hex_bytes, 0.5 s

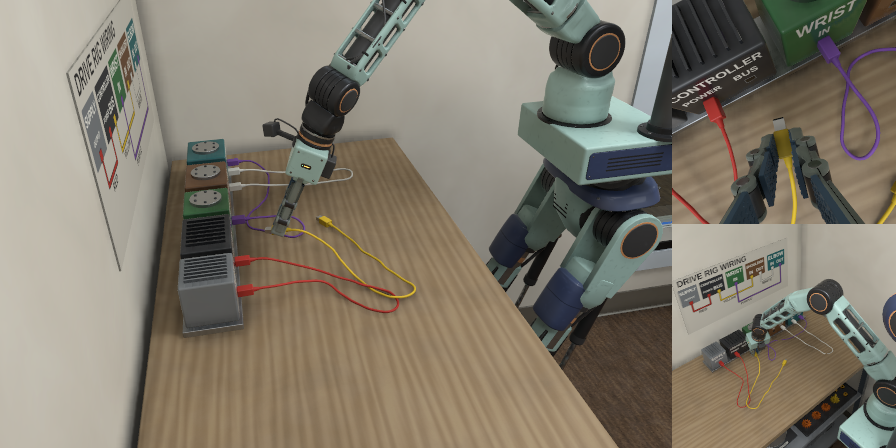R -125 571 980, -40 92 2, 4 0 100, 15. Base. Camera 649, -2 51 86, 100 3 0

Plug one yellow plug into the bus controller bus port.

9227939769237F5575FF5800800800
